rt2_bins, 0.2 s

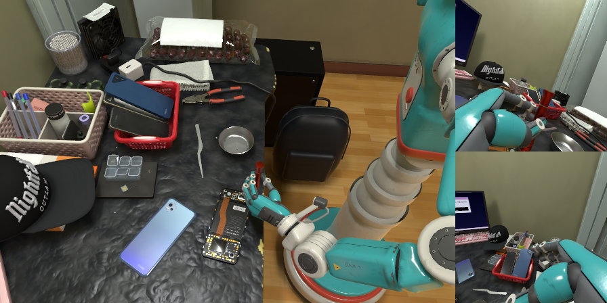R 422 -94 344, -5 79 -61, 99 10 5, 63, tips 10 -8 81, 14 69 82, 3 70 83, -8 70 80, -19 69 68. L 327 237 101, 37 -92 -10, -90 -33 -26, 6, tips 13 -26 81, 13 -43 84, 2 -41 84, -8 -38 80, -14 -26 40. Camera 300 585 632, 15 -59 -80, -96 -27 2

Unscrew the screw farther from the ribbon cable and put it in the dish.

0 128 128 128 128 128 128 0 128 128 128 128 128 128 128 128 128 128 128 128 128 128 128 128 128 128 128 128 128 255 128 128 128 128 128 128 128 128 128 128 128 128 128 128 128
